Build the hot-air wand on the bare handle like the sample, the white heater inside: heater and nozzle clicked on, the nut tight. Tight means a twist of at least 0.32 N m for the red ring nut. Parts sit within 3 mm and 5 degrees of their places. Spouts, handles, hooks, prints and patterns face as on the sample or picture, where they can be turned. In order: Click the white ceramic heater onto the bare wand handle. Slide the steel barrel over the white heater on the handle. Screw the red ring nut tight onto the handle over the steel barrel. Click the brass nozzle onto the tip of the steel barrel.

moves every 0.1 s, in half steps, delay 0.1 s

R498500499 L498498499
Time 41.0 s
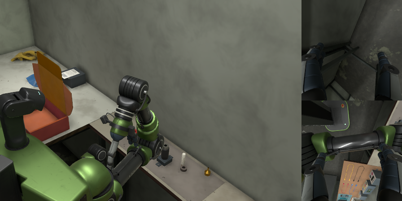C534 R488700470500600500549500587126t500425646i512574647m488574647e510724512 L461851578533588535459547421126t500575645i512426647m488426647e393803508

L494500492
L485500481501500498500
L468502464503500497500
R497498497 L452502445505500494500
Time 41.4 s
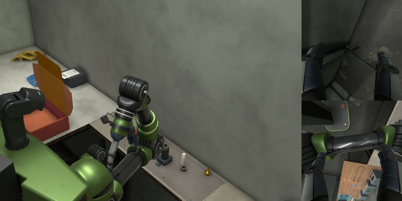C534 R488700470500600500549500587126t500425646i512574647m488574647e510724511 L460851576533587535459547422126t500575645i512426647m488426647e392803507

L440498435507500495500
L437494429507500495500
L445492439507500495500
L458492450
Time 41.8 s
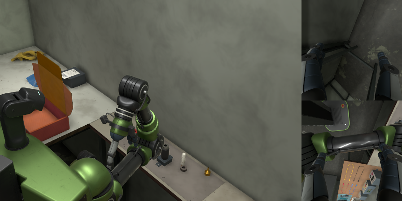C534 R488700469500600500549500587126t500425646i512574647m488574647e510724512 L450850566536585538461551423126t500575645i512426647m488426647e382807496

L474494469
hold
hold
L497498497
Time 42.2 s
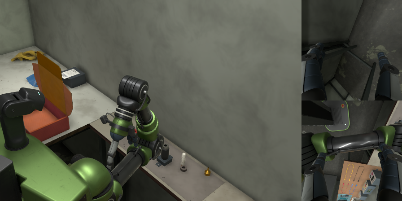C534 R488700470500600500549500587126t500425646i512574647m488574647e510724512 L446850561537584539461552424126t500575645i512426647m488426647e376808489

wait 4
R498498496
hold
hold
hold
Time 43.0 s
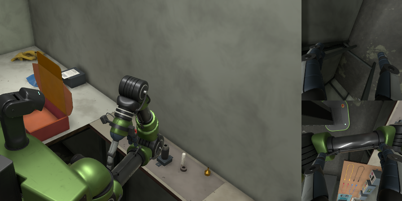C534 R488700469500600500549500587126t500425646i512574647m488574647e511724512 L446850561537584539461552424126t500575645i512426647m488426647e376809489

hold
R497494497 L500494500
R497486497e500488500 L500486500e500486500
R497474497e500478500 L500474500e500474500
R498464499e500468500 L498462499e500462500
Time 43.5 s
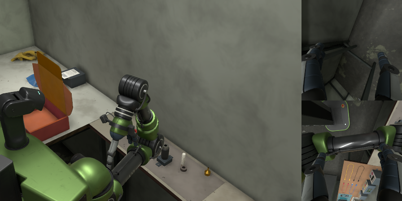C534 R488699469500600500549500587126t500425646i512574647m488574647e510723512 L446848561537584539461552424126t500575645i512426647m488426647e376808489

R498454499e500458500 L498454499e500454500
R498444499e500448500 L498444499e502448501
R498434499e500438500 L498434499e502444501
R500432497e500434500 L498430499e503444503
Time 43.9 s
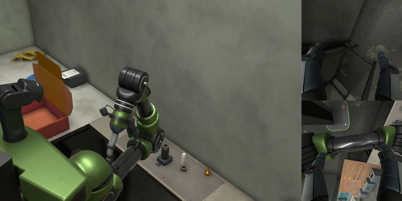C534 R488691469500600500549500587126t500425646i512574647m488574647e510716512 L446840561537584539461552424126t500575645i512426647m488426647e376801489

R498438496e500440500 L500436497e502444501
R498442496e500446500 L501442498e502444501
R498444499e500448500 L501444498e502444501
R498444499e500448500 L500444500e502444501
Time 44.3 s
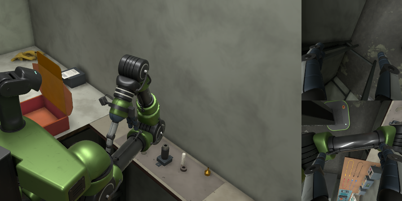C534 R488680469500600500549500587126t500425646i512574647m488574647e511705512 L446830561537584539461552424126t500575645i512426647m488426647e376792489

R498446499e500450500 L498446499e500444500
R497444497e500448500 L498444499e500444500
R497444497e500446500 L498442499e500444500
R497444497e500448500 L498442499e500444500
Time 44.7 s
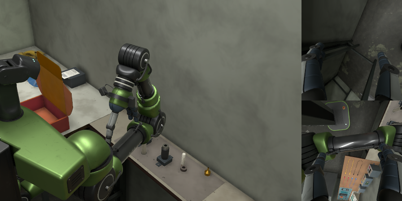C534 R488671469500600500549500587126t500425646i512574647m488574647e511696512 L446821561537584539461552424126t500575645i512426647m488426647e376783489

R498442499e500446500 L498442499e502444501
R500444497e500448500 L498444499e500444500
R500444497e500446500 L498444499e502444501
R500442497e500446500 L498442499e502444501
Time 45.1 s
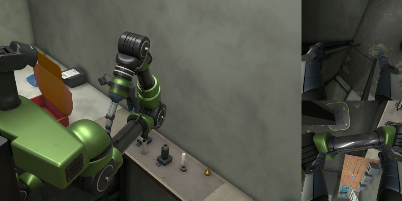C534 R488662469500600500549500587126t500425646i512574647m488574647e510687512 L446812561537584539461552424126t500575645i512426647m488426647e376773489

R497444497e500448500 L498444499e502444501
R497444497e500448500 L500444500e502444501
R497446497e500448500 L500444500e502444501
R498446499e500450500 L500444500e502444501
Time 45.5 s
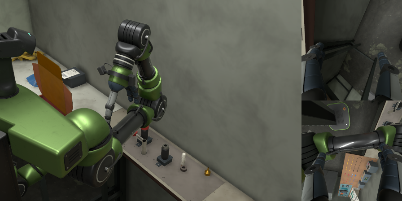C534 R488653469500600500549500587126t500425646i512574647m488574647e510678512 L446802561537584539461552424126t500575645i512426647m488426647e376764489

R498444499e500448500 L500442497e500444500
R498442499e500446500 L500442497e500444500
R498442496e500444500 L500442497e500444500
R498442496e500446500 L498444499e502444501
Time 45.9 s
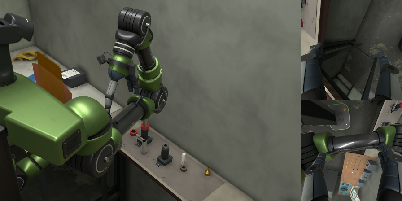C534 R488643469500600500549500587126t500425646i512574647m488574647e510669512 L446793561537584539461552424126t500575645i512426647m488426647e376755489

R498444496e500448500 L498444499e502444501
R498446499e500450500 L498446499e500444500
R498452499e498456499 L498452499e500444500
R498460499e498464499 L498460499e498448499
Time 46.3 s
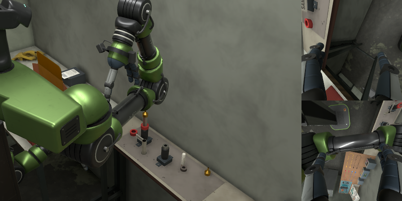C534 R488634469500600500549500587126t500425646i512574647m488574647e511659512 L446784561537584539461552424126t500575645i512426647m488426647e376746489

R497472497 L498470499e500462500
R497482497
hold
hold
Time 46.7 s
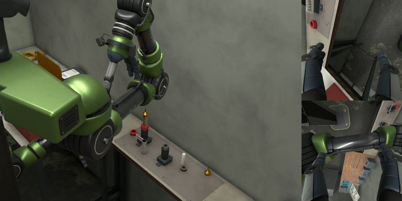C534 R488630469500600500549500587126t500425646i512574647m488574647e510654512 L446780561537584539461552424126t500575645i512426647m488426647e376739489

hold
R500498497
hold
hold
B502501500
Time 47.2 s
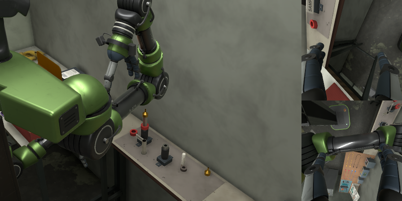C534 R488630469500600500549500587126t500425646i512574647m488574647e510654512 L446780561537584539461552424126t500575645i512426647m488426647e376739489

B509507500
B522516500
B534524500
L497504513498500499500 B541529500
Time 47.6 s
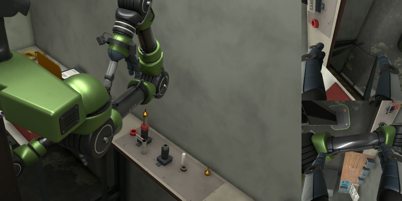C534 R488630472500600501549499587126t500425646i512574647m488574647e510654517 L446779564537584540461553424126t500575645i512426647m488426647e375739494

L498504511 B542530501
B538527501
B527519500
B513509500
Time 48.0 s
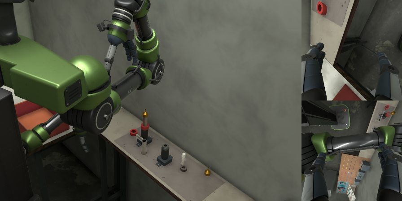C534 R485630499500600499549501587126t500425646i512574647m488574647e508654538 L443780589537584539462552424126t500575645i512426647m488426647e373739515

hold
hold
hold
hold
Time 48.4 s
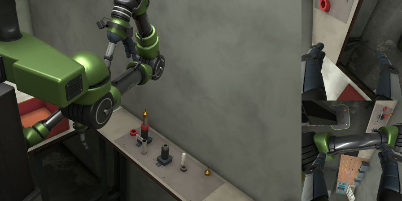C534 R484630498500600500549500587126t500425646i512574647m488574647e508653542 L443779590537584540462553424126t500575645i512426647m488426647e372739518

hold
hold
hold
hold
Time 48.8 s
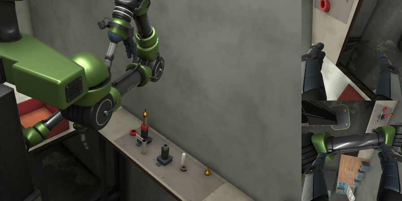C534 R485630501500600500549501587126t500425646i512574647m488574647e507654542 L443780592537584539462552424126t500575645i512426647m488426647e373739519

hold
hold
hold
hold
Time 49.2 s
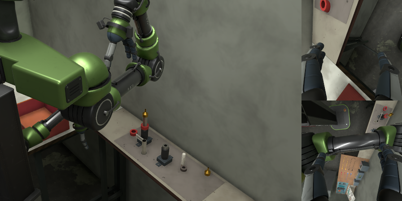C534 R484630499500600500549500587126t500425646i512574647m488574647e507654542 L443779591537584539462553424126t500575645i512426647m488426647e372739519

R509494492494498498500t500501500i500499500m500499500
R522488477488494495500t500510500i500490500m500490500
R544480461480490493500t500512500i500488500m500488500
R566474454471486491500t500511499i500489499m500489499
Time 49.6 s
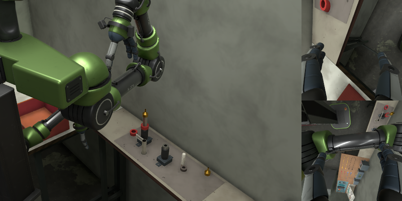C534 R486629499501600497548502588126t500428646i512571647m488571647e508654541 L443780591537584539462552424126t500575645i512426647m488426647e372739519

R591470460465480488500t500510499i500490499m500490499
R607472471462476488500t500511500i500489500m500489500
R620478490462474486500t500512500i500488500m500488500
R624490507462472486500t500512500i500488500m500488500
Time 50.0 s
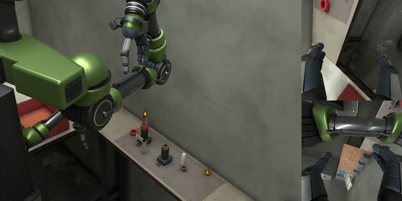C534 R499625492507598480540515590096t500443645i512556646m488556646e514656538 L443779591537584539462552424126t500575645i512426647m488426647e372739519

R624504525462470486500t500512500i500488500m500488500
R622518540464468487500t500512500i500488500m500488500
R616534553466466487500t500512500i500488500m500488500
R609548563468464488500t500504500i500497500m500497500
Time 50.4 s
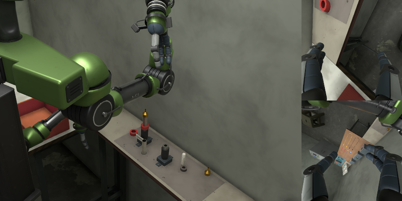C534 R520624494518591462527533591067t500457646i512541647m488541647e517665534 L443779591537584539462552424126t500575645i512426647m488426647e372739519

R598564570472462489500t500515497i500489498m500489498
R590574573474462490500t500503500i500498500m500498500
R582584574477460493500t500514497i500489498m500489498
R573592574478460494500t500497501i500501501m500501501
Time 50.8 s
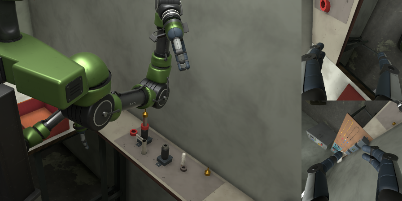C534 R538633505531582452511547587045t500470644i512532646m488532646e512680532 L443779591537584539462552424126t500575645i512426647m488426647e372739519

R563600574481460497500t500496501
R555606571484460500500
R547610568486458504500
R541614565488458505500
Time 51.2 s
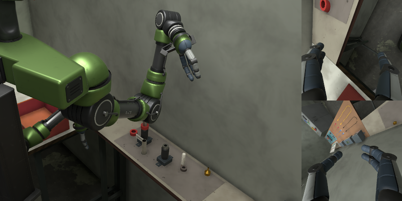C534 R550649517544575451493558581047t500467645i512532647m488532647e505695527 L443779591537584539462552424126t500575645i512426647m488426647e372739519

R534618561489458506500
R530620557493460508500
R524622555495462512500
R518624553498462514500
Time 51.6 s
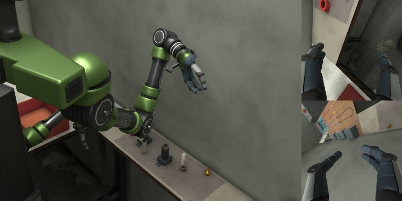C534 R557668528552574457473563573049t500467645i512532647m488532647e498707520 L443779591537584539462552424126t500575645i512426647m488426647e372739519

R512626550500464518500
R508628546501464520500
R502628544503466521500
R499630541506468524500
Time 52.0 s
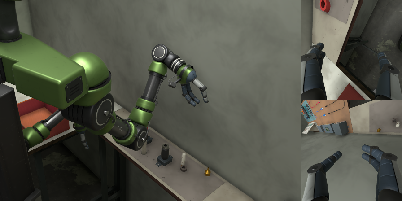C534 R561689537553578467452560564049t500467645i512532647m488532647e493716513 L443779591537584539462552424126t500575645i512426647m488426647e372739519

R493630539507470525500
R490630536509472529500
R485630532511474530500
R482630530511476533500
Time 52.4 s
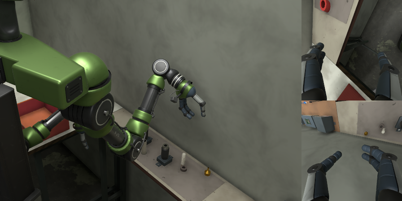C534 R560711544546586478434550556049t500466645i512532647m488532647e489723505 L443779591537584539462552424126t500575645i512426647m488426647e372739519

R478632526512480535500
R473630525514482536500
R470630522514486539500
R467628519514488539500
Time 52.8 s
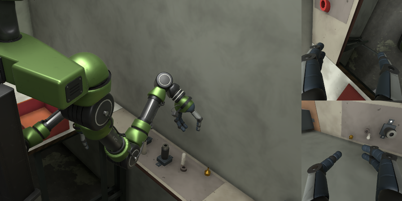C534 R557733549531594488419532549049t500466645i512532647m488532647e486727499 L443779591537584539462552424126t500575645i512426647m488426647e372739519

R466622518513492537500
R464610514512494535500
R471588509509496529500
R478562504507498522500
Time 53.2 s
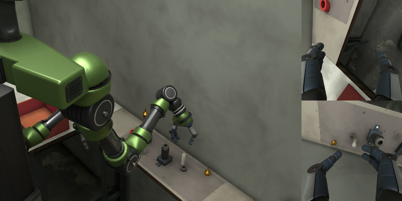C534 R551754553510599496412511546049t500466645i512532647m488532647e486729494 L443779591537584539462552424126t500575645i512426647m488426647e372739519

R485536503
R492516501503500508500
hold
R498500499502500501500
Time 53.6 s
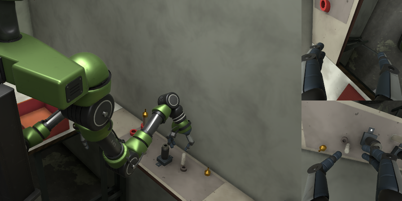C534 R548763554500600499411501546049t500466645i512532647m488532647e486730493 L443779591537584539462552424126t500575645i512426647m488426647e372739519

hold
hold
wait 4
R500506497t500505500i500495500m500495500
R500518497
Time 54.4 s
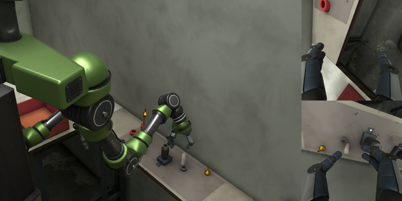C534 R548763554500600500411500546049t500467645i512532647m488532647e486730493 L443779591537584539462552424126t500575645i512426647m488426647e372739519

R501534496t500505500i500495500m500495500
R501546496t500505500i500495500m500495500
R500556497t500505500i500495500m500495500
R498562499t500505500i500495500m500495500
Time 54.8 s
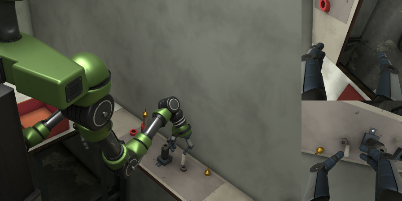C534 R548769554500600500411500546036t500473645i512526647m488526647e485730492 L443779591537584539462552424126t500575645i512426647m488426647e372739519

R498562499t500505500i500495500m500495500
R497558497t500505500i500495500m500495500
R497544497t500505500i500495500m500495500
R498530499t500505500i500495500m500495500
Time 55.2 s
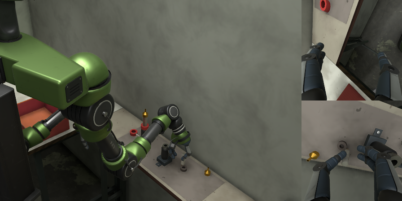C534 R548779553500600500411500546024t500479645i512520647m488520647e484731490 L443779591537584539462552424126t500575645i512426647m488426647e372739519

R498516499t500505500i500495500m500495500
Rt500505500i500495500m500495500
Rt500505500i500495500m500495500
Rt500505500i500495500m500495500
